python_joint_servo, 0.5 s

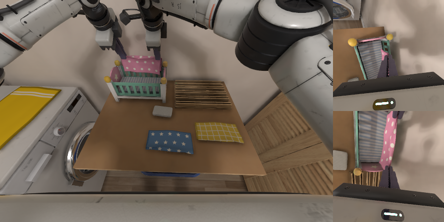R joints 106 -11 -100 38 -93 76 -38, 677 41 209, 47 -1 -88, 88 -3 47, 2. L joints 94 31 -76 71 70 -83 -53, 683 207 210, 48 -2 -88, 87 -2 48, 3. Torso joints 392. Base. Head 0 52. Camera 145 0 466, 62 0 -79, 0 -100 0
right.servo_j([1.843, -0.188, -1.741, 0.657, -1.615, 1.332, -0.671])
right.gripper.move(0.002)
left.servo_j([1.640, 0.534, -1.323, 1.236, 1.226, -1.454, -0.920])
left.gripper.move(0.003)
torso.move(0.392)
base.move(0.000, 0.000, 0.000)
head.move(0.000, 0.908)

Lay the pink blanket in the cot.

right.servo_j([1.776, -0.196, -1.783, 0.641, -1.669, 1.235, -0.652])
right.gripper.move(0.000)
left.servo_j([1.573, 0.518, -1.339, 1.205, 1.165, -1.353, -0.921])
left.gripper.move(0.000)
